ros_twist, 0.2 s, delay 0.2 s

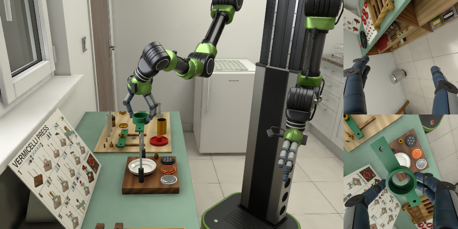R 683 -112 265, -2 1 -100, -44 90 2, 55, tips 0 -37 145, 12 35 147, -12 36 146. L 473 365 168, 67 24 -70, -66 -24 -71, 126, tips 0 75 145, 12 -74 147, -12 -74 147. Base. Camera 1292 731 683, -62 -69 -37, -74 67 1

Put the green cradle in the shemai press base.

right_twist: {linear: {x: 0.000, y: 0.000, z: -0.010}, angular: {x: 0.00, y: 0.00, z: 0.00}}
right_gripper: {position: 0.040}
right_thumb: {thumb_x: 0.000, thumb_y: 0.000, thumb_z: 0.000}
right_index: {index_x: 0.000, index_y: 0.000, index_z: 0.000}
right_middle: {middle_x: 0.000, middle_y: 0.000, middle_z: 0.000}
left_twist: {linear: {x: 0.000, y: 0.000, z: 0.000}, angular: {x: 0.00, y: 0.00, z: 0.00}}
left_gripper: {position: 0.126}
left_thumb: {thumb_x: 0.000, thumb_y: 0.000, thumb_z: 0.000}
left_index: {index_x: 0.000, index_y: 0.000, index_z: 0.000}
left_middle: {middle_x: 0.000, middle_y: 0.000, middle_z: 0.000}
cmd_vel: {linear: {x: 0.000, y: 0.000}, angular: {z: 0.00}}
